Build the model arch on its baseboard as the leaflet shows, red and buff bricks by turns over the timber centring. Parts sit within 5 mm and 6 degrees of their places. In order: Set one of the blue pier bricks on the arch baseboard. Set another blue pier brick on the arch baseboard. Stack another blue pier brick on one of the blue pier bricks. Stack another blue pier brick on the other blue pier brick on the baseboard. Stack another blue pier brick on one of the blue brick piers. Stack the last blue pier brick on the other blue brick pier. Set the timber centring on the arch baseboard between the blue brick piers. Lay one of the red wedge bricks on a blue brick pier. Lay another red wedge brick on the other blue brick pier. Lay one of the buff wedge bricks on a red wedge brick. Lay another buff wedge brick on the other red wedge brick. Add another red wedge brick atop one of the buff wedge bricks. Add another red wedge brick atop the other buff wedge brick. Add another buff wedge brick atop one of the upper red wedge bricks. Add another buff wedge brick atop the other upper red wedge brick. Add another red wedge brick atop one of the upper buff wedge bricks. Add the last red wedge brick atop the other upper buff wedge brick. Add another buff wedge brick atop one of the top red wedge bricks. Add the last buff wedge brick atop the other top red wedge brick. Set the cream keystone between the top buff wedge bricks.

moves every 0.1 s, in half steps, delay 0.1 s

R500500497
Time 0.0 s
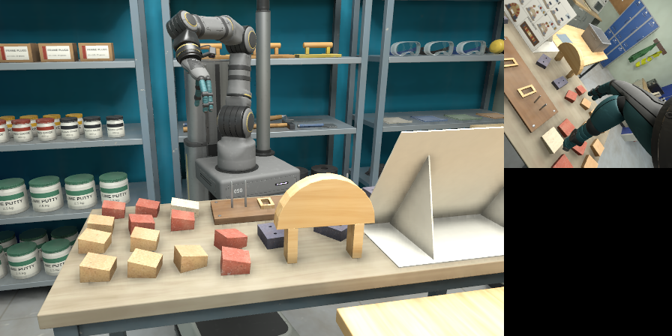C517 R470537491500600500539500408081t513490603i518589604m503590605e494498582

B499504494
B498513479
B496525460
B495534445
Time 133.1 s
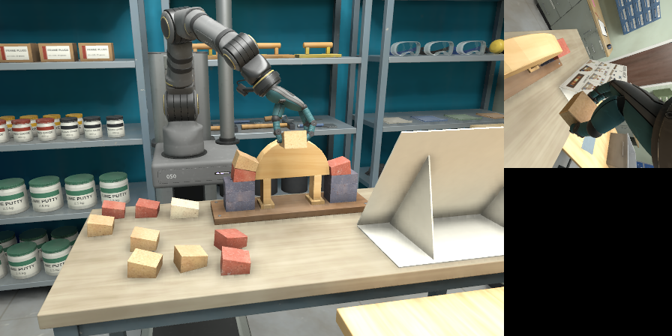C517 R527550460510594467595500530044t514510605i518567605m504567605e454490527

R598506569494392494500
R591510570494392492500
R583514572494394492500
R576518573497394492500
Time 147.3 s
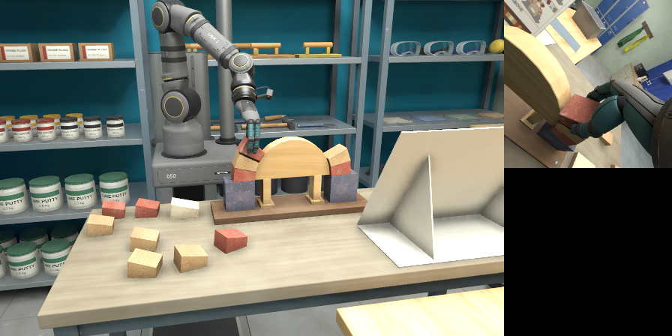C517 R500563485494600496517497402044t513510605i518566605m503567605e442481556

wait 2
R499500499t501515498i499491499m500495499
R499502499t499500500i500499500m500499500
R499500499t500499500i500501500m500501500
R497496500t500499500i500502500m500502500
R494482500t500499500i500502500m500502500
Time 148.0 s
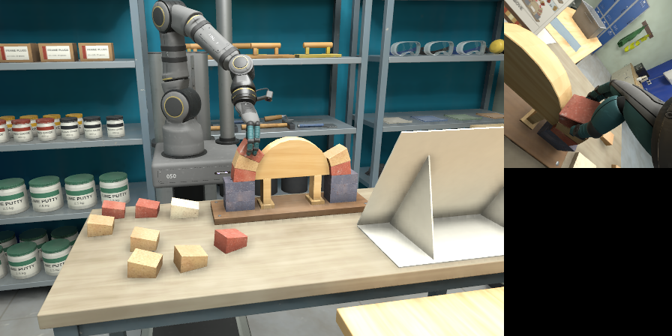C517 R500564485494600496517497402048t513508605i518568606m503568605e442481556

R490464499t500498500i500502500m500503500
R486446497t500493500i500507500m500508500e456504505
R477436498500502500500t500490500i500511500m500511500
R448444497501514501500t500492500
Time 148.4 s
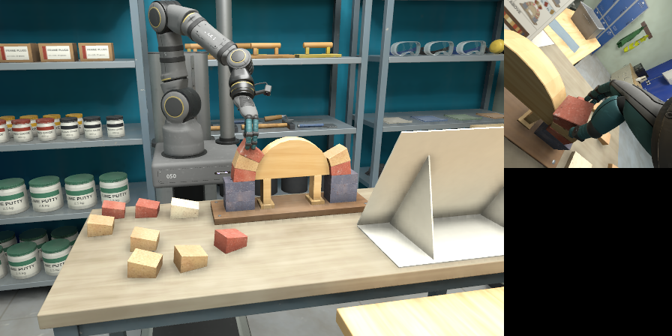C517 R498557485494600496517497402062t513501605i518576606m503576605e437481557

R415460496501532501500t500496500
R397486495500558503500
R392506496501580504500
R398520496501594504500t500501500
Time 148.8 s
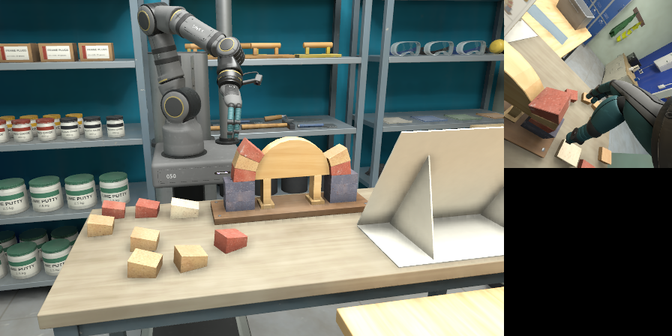C517 R485553484493600498495497400071t512497605i518580606m503581605e431482560

R404528496503602506500
R407534496503604506500
R407536496503606506500
R407538496503606506500
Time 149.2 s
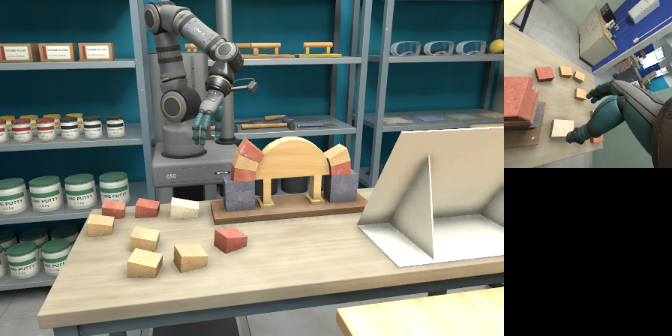C517 R471557484491600504446499416070t513498605i518580606m503581605e438481559

R407538496504604504500
R407540496504604504500
R407540496506604503500
R407540496506604503500
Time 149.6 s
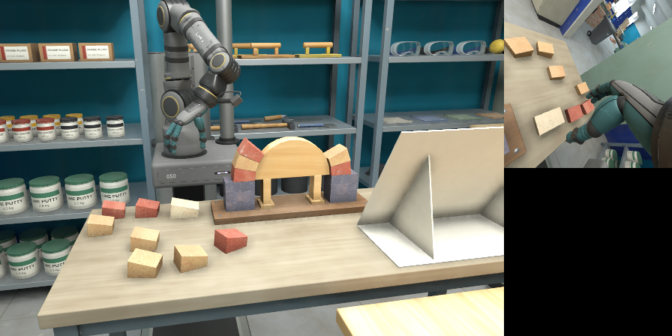C517 R459562484493599510413499450070t513498605i518580606m503581605e445481555

R407540496504604501500
R407540496504604501500e565522432
R408540498504604499500
R408540498504602499500
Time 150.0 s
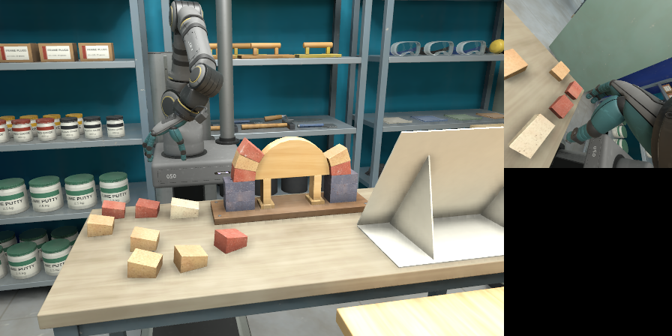C517 R444569483500599515400499509070t513498605i518580606m503581605e458484543

R408540498504602499500
R407542499504602499500
R407544499503604497500
R407544499501604496500
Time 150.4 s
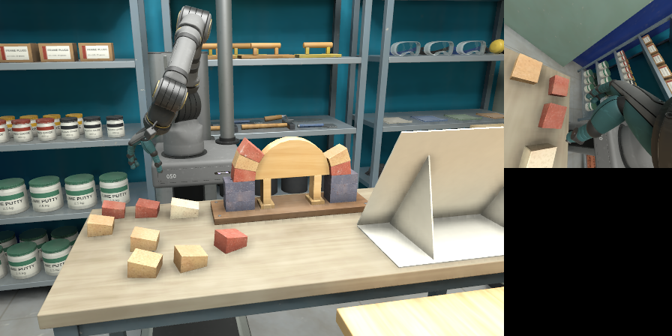C517 R432575483508598515415499553070t513498605i518580606m503581605e462488533

R407546499501602496500
R405550500501598496500
R407556502501590496500
R418554502500568497500
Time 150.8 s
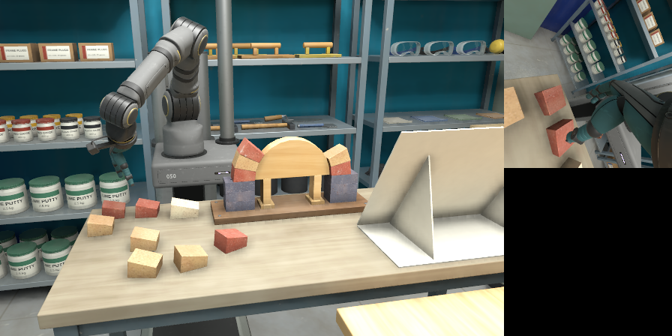C517 R417583483518598509459500591070t513498605i518580606m503581605e458499515

R435550501500544497500
R459540499499522499500
R477530500
R492518500
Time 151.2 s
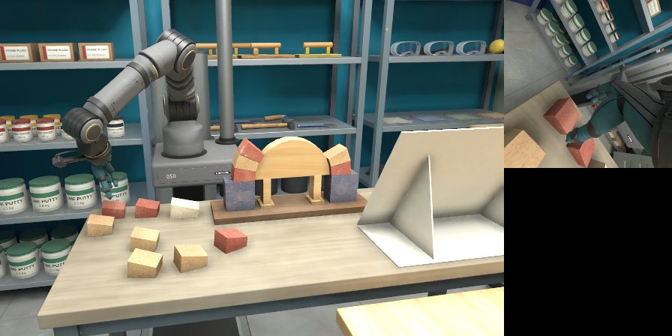C517 R409590483520598505477500597070t513498605i518580606m503581605e452506508

hold
hold
hold
hold
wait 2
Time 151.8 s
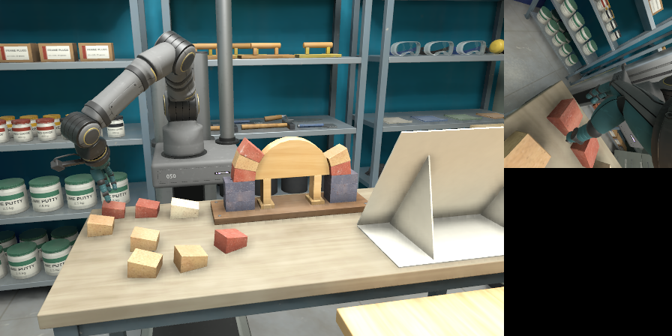C517 R409591483520598505477500597070t513498605i518580606m503581605e452506508

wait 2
R501518501t500504500i500496500m500495500
R503536503
R503554503t500504500i500496500m500495500
R504558501t500504500i500496500m500495500
R503550500t500504500i500496500m500495500
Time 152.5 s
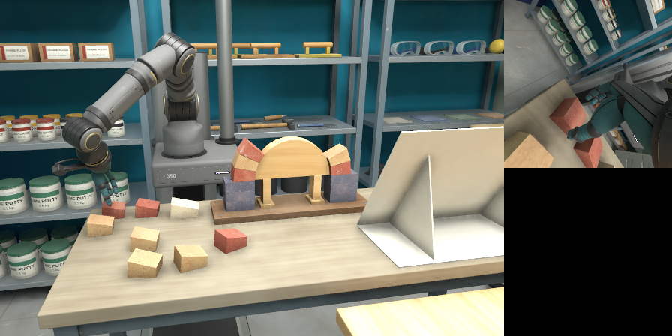C517 R409596483520598505477500597061t513503605i518576606m503576605e452509506

R503538500t500504500i500496500m500495500
R500524500t500504500i500496500m500495500
Rt500504500i500496500m500495500
Rt500504500i500496500m500495500
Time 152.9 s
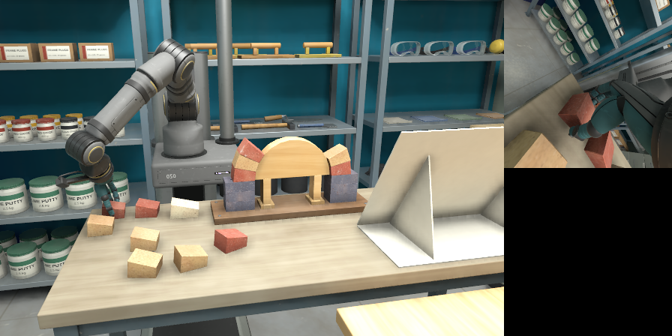C517 R410602483520598505477500597051t513507605i518571606m503570605e452511504

Rt500504500i500495500m501500500
Rt500499500
Rt500505500i500497500m500497500
Rt501516498i500491499m500493499
Rt502527495i499484497m500490498
Rt502528494i499483497m500490498
R500498500t502528493i499481496m500488497
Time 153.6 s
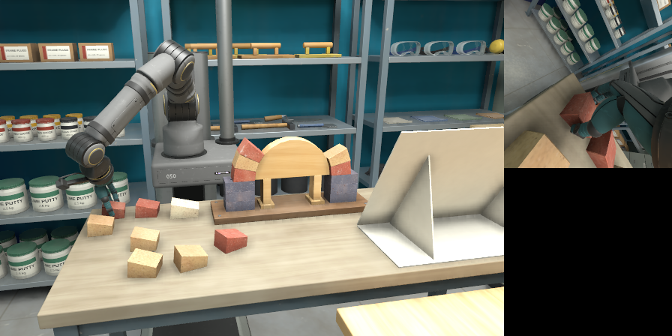C517 R409602483520598505477500597045t513510605i517567605m504568605e452511504

R500488500
R500474500
R500454500
R500438500
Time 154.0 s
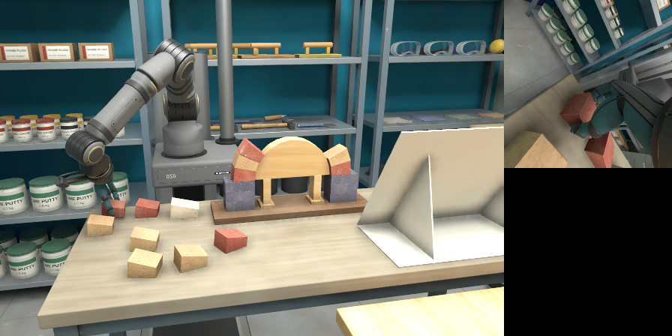C517 R409601483520598504477500597044t513511604i517567605m503567605e452511504

R500434500
R500442500
R499460499
hold
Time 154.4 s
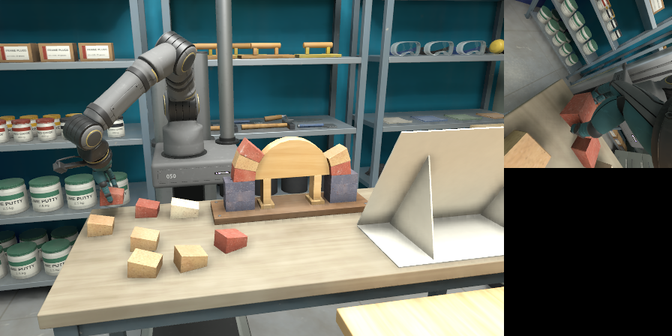C517 R409591483520598504477500597044t513511604i517567605m503567605e452505508

hold
R500496500
hold
hold
R513486501
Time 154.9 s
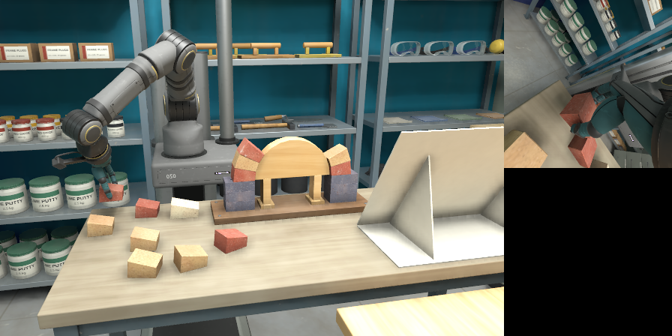C517 R409590483520598505477500597044t513511604i517567605m503567605e452505508

R530472501500498500500
R561450503500488503500
R589434505499474504500
R615424508499452507500
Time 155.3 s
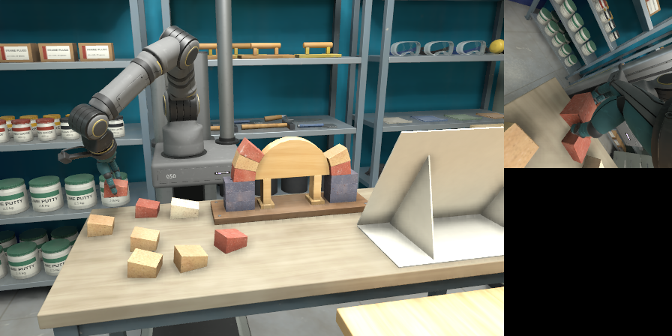C517 R416584483519598505473500596044t513511604i517567605m503567605e456501513

R630420509497430509500
R636420509496414510500
R639422509495404511500
R637422510492402511500t501528493
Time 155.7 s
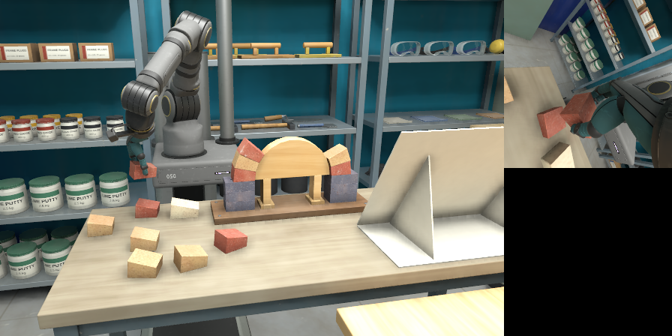C517 R433574485512599508444500583044t513511604i517567605m503567605e462492525

R639424511489400512500
R639426511486400509500
R640426510486398506500
R640430510487398504500
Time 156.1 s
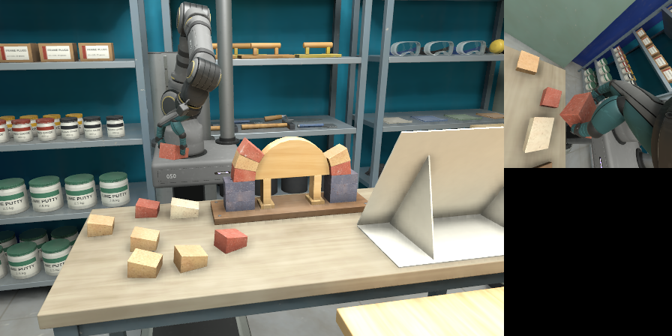C517 R456561487502600505407499538044t512511604i517567605m503567605e459483545

R642432511486400503500
R642436511484400502500
R645438511484400499500
R645444511484400496500
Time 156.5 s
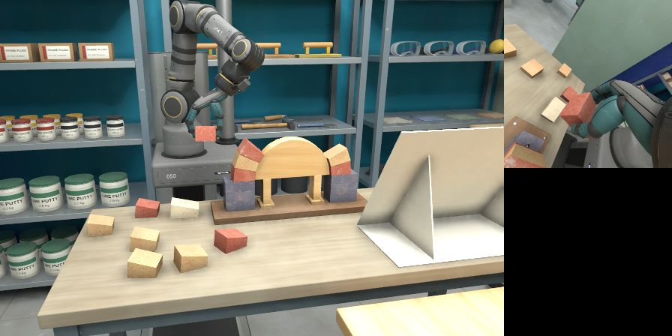C517 R475553488499600499400499493044t512511604i517567605m503567605e455482551

R647448511486400495500
R649456513486398492500
R650464511487398490500
R650476511488398489500
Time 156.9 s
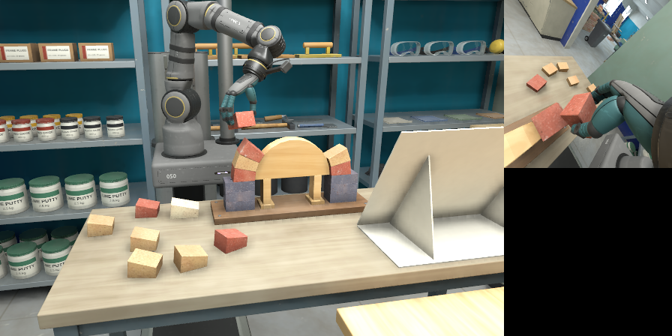C517 R497545490504600492417499444044t512511604i517567605m503567605e453481554

R652486510490400487500
R652496510491400486500
R652506510493400485500
R650516508494400483500
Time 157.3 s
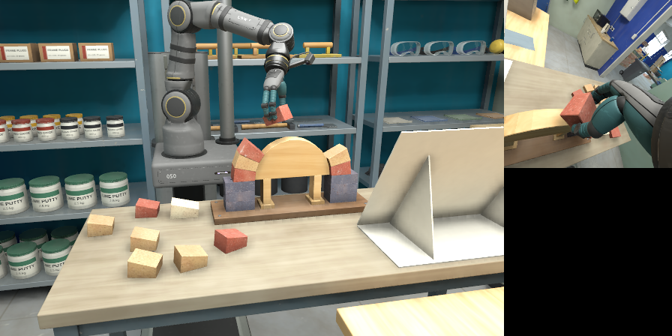C517 R520543491514599492456499410044t512511604i517567605m503567605e454481555

R647528506497402483500
R637544504498416484500
R622560503498434487500
R591566501498458490500
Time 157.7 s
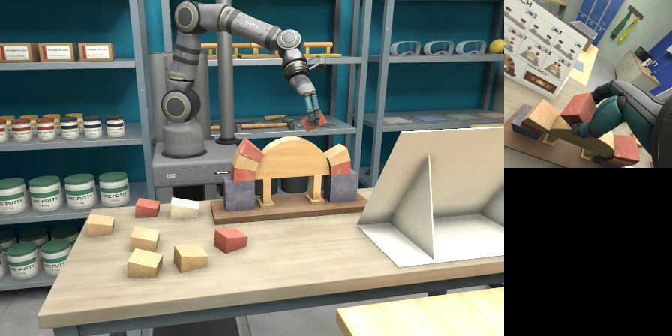C517 R545549494524597500507499400044t512511604i517567605m503567605e462483554

R559562499501476493500
R530550498
R511534497
R501520496
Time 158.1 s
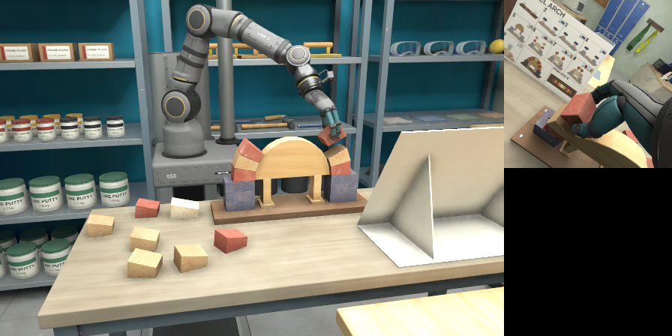C517 R553557494526597503518498402044t512511604i517567605m503567605e467485552

hold
hold
hold
hold
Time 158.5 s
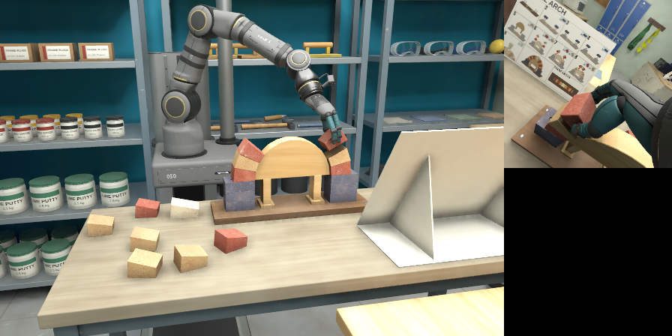C517 R553559494527596503518499402044t512511604i517567605m503567605e469485552

hold
hold
hold
R496498499
hold
hold
R497498497
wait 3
R496508499
R494516497499502499500
R494524497
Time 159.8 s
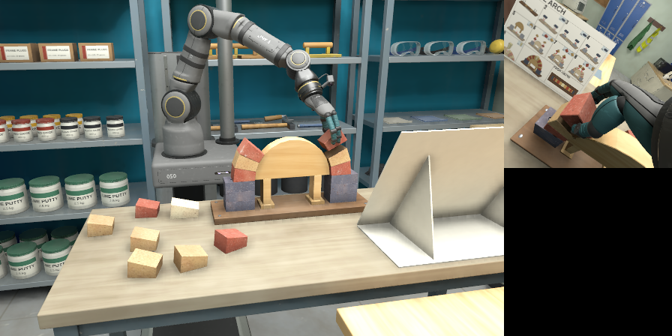C517 R553559494527596503518499402044t512511604i517567605m503567605e469485552

R496522499
R499518499e513504507
R499514499
hold
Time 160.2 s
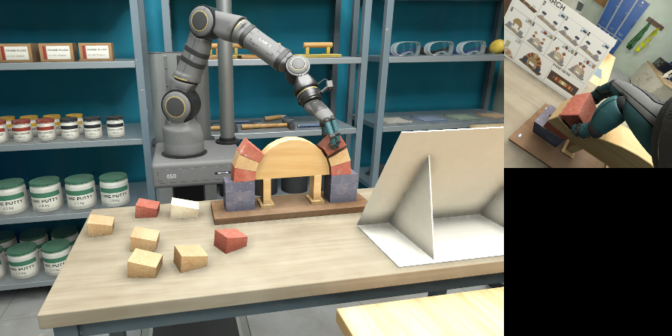C517 R552563493527596503517498401044t512511604i517567605m503567605e470486552

R499504499
hold
hold
hold
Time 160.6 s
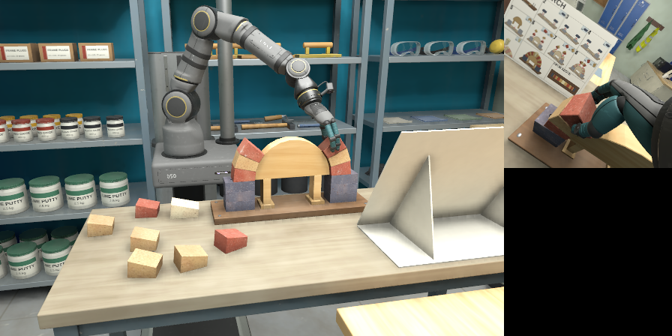C517 R552564493527596503517498401044t512510604i517567605m503567605e471486552

R497500500t500515498i500491499m500494499
Rt500499500i500499500m500499500
Ri500501500m500501500
R499496499t500499500i500502500m500502500
R500482500t500499500i500502500m500502500
R501462499t500498500i500503500m500503500
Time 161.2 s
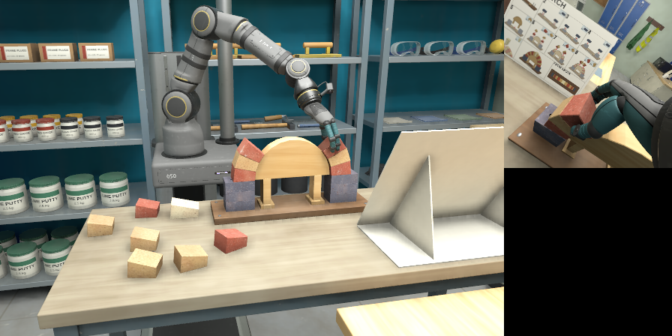C517 R552564493527596503517498401048t512508604i517569605m503569605e471486552

R503442500t501492500i500508500m500508500
R500428497t501489500i500511500m500511500
R477420483t501492500i501508500m500508500
R450418466
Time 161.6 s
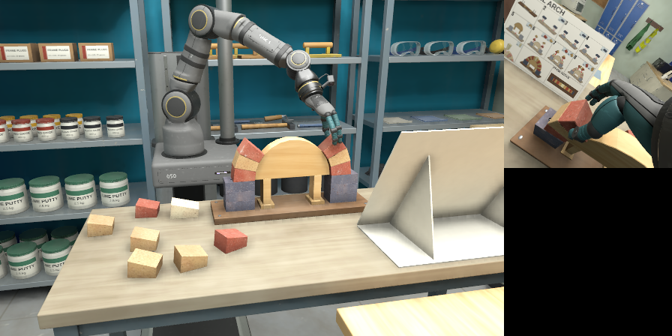C517 R553556494527596503517498401067t512499604i517579606m503579606e467485553

R415436447500502497500
R390458430501504496500t500501500
R373486422501506493500t500501500
R367504416503508491500m501500500
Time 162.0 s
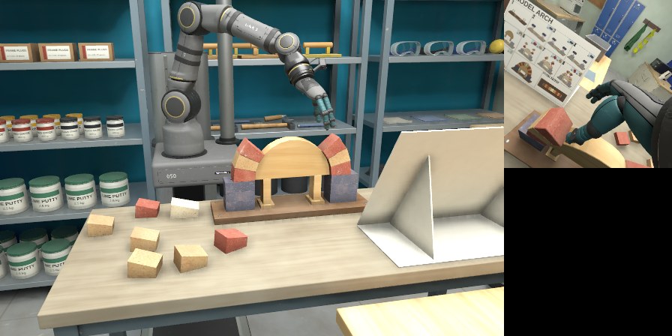C517 R542547486529596502516498401070t513498604i518580605m503581606e457482553

R364518416503508489500
R365526418501508490500
R368532421501508490500
R374534423501508490500
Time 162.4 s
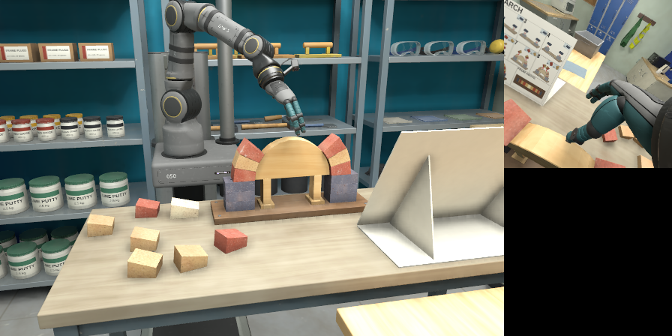C517 R522549474534594502512498401070t513498604i518580605m504581606e450481553

R385534429
R397534434501506493500
R407532441500504494500
R414530445500506494500
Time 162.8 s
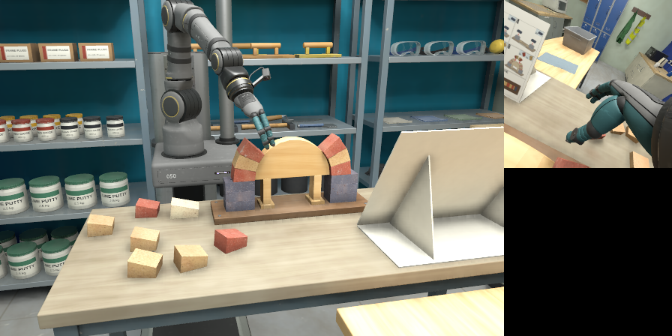C517 R507554464537593502509499400070t513498604i518580605m504581606e449481552

R415530447500504494500
R411532445501506493500
R403538440500506492500
R393544433500506492500
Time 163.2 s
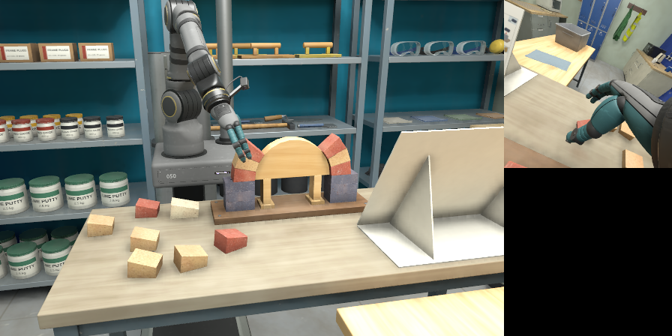C517 R495558456540592502506499400070t513498604i518580605m504581606e451482548

R383548426498506490500e527524426
R375552422498506490500
R373552419500508489500
R371552421498508490500
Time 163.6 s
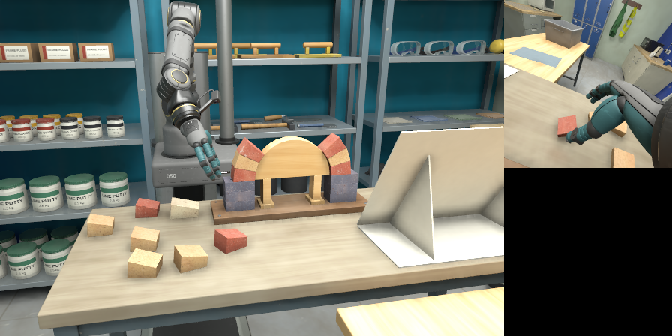C517 R479565446545590501503500400070t513498604i518580605m504581606e455484539

R371554421500508489500
R371554421498508490500
R373558422500508489500
R375560422498506490500
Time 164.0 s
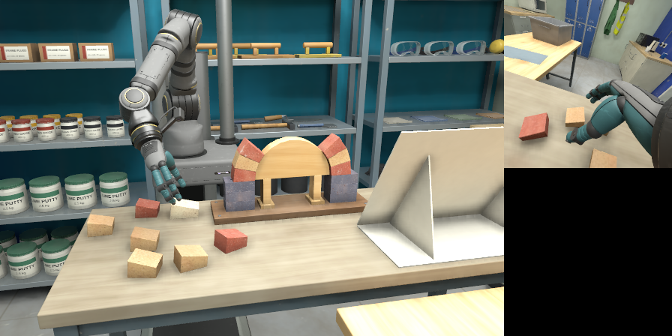C517 R457574432550587500499500400070t513498604i518580605m504581606e454495519

R382566423500506492500
R392566427498504493500
R420564439e458586434
R447556454
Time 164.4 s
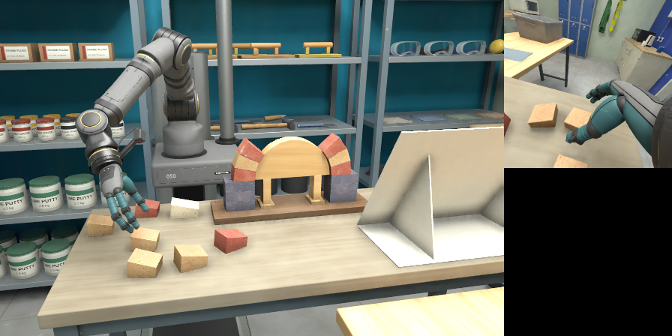C517 R440583421554584498497500400070t513498604i518581605m504581606e447509505

R477544472499502499500
R495530485
hold
hold
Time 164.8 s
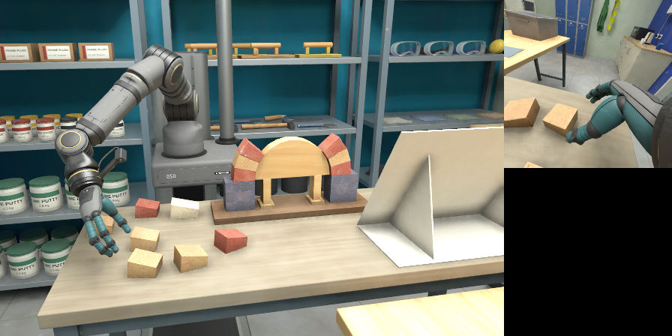C517 R436590416555584498496500400070t513498604i518581605m504581606e445514502

hold
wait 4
R501500501
hold
hold
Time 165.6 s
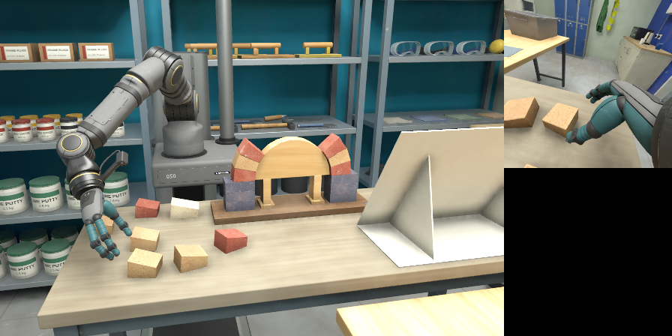C517 R436591416555584497496500400070t513498604i518581605m504581606e445515502

R501500501
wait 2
R510510501t500503500i500498500m500498500
R520524500t500506500i500496500m500495500
R533540501i500496500
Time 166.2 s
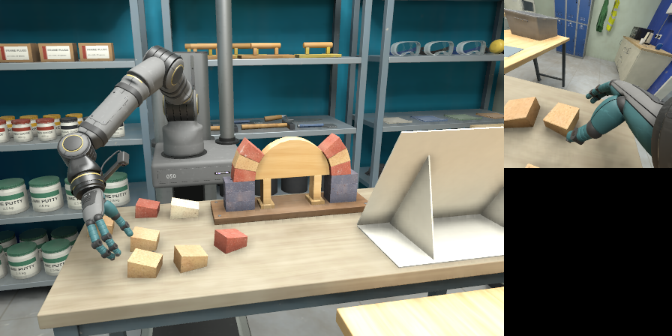C517 R437591416555584497496499400067t513500604i518579605m504580606e445514502

R540550499t500505500i500496500m500495500
R540550499t500505500i500496500m500495500
R537544499t500505500i500495500m500495500
R528534499t500505500i500495500m500495500
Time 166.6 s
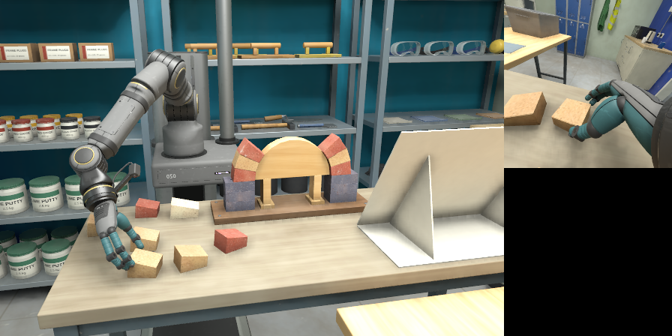C517 R443599416555584497496500400053t513507604i518573605m504572606e447517500

R520524500t500505500i500495500m500495500
R513514498t500504500i500495500m500495500
R506508500t500499500i500495500m499500500
Rt500509499i500495499m500497499
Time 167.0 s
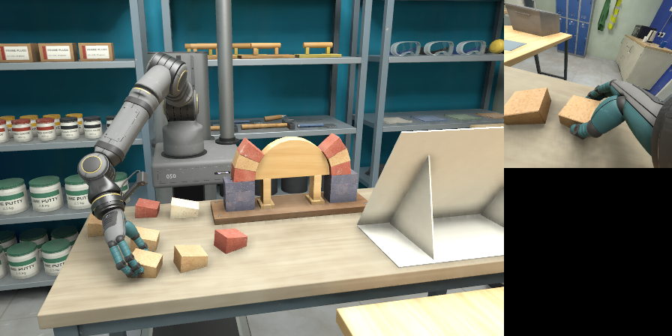C517 R446602416555584497496499400047t513509604i518569605m504569606e448518500

Rt501521497i500489499m500493499
Rt502529494i499484498m500490498
R500500500
R500490500t502528494i499482497m500489498
R500476500t502528493
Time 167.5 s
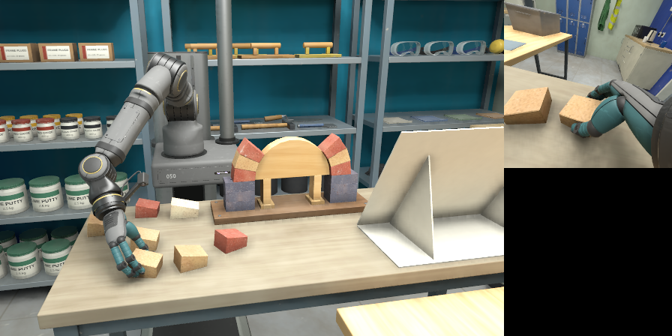C517 R446602416555584497496499400044t513511604i517568605m503568605e448518500

R500454500
R500436500
R500434500
R499440499
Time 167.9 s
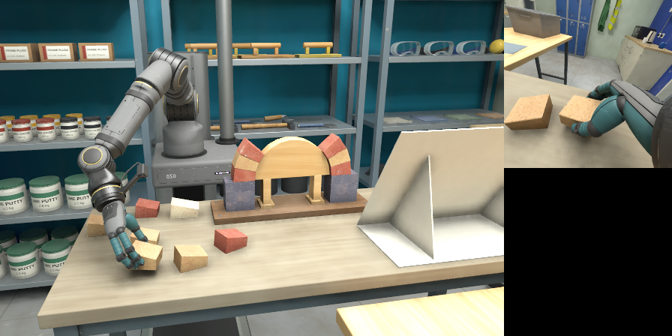C517 R446596416554584497496500400044t513512604i517568605m503568606e448516501

R499460499
hold
hold
R500494500
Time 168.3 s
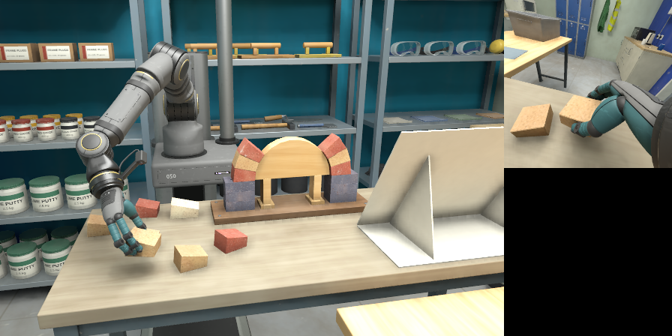C517 R446590416554584497496500400044t513512605i517568605m503568606e449512503

Re508502500
hold
hold
hold
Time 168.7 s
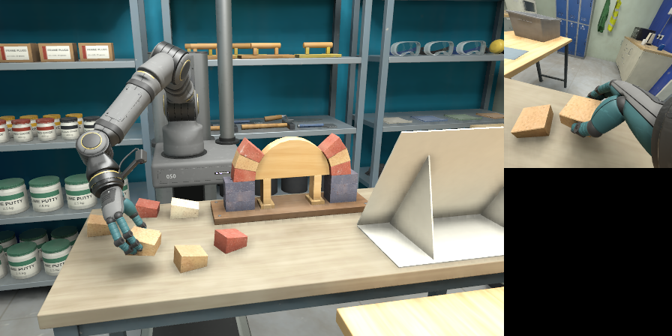C517 R446590416554584497496500400044t513512605i517568605m503568606e449512503

hold
R506486508
R516470521501500501500
R535446542500498506500
R554428560500496511500
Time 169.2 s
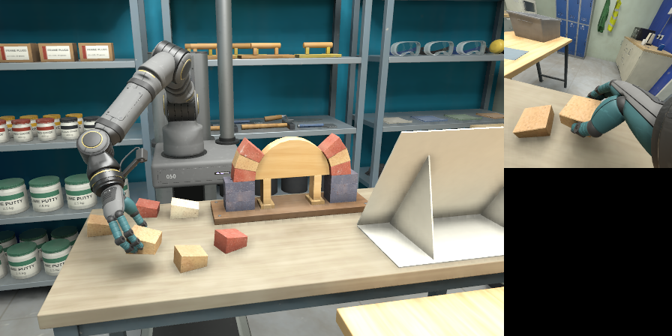C517 R447588417554584497496500400044t513512605i517568605m503568606e451509506

R568414576502494518500
R577408585501492525500
R582404590502492530500
R584406592502490532500
